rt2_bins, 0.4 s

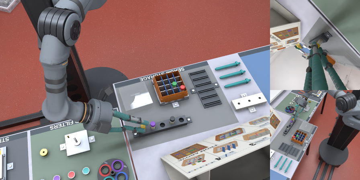R 160 -533 64, 80 -13 -58, -57 9 -81, 21. Camera 88 -939 924, 8 54 -84, 97 -24 -6

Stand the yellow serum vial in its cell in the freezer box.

0 128 128 152 128 128 128 220
